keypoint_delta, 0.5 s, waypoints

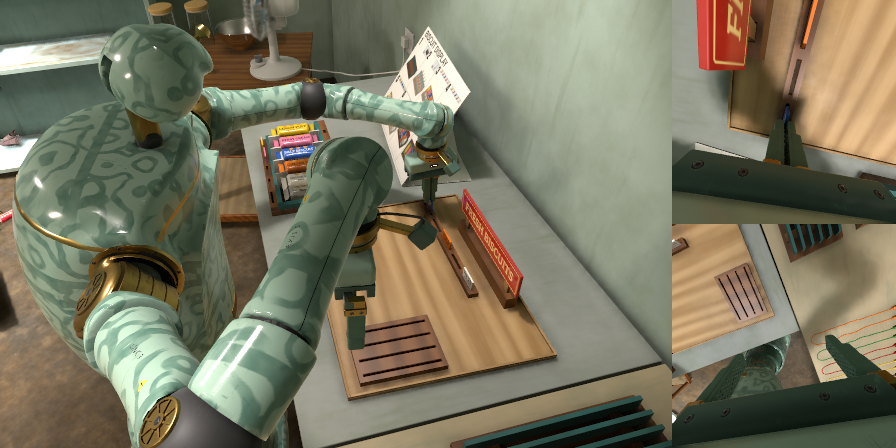R 2 525 437, 0 100 0, 8 0 -100, 110. L 200 778 975, 6 100 0, -98 6 -20, 3. Base. Camera 838, -2 66 75, 100 3 0

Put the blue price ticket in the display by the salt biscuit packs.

R499500500501499500501500500 L439425519498499511489501509 B500500500
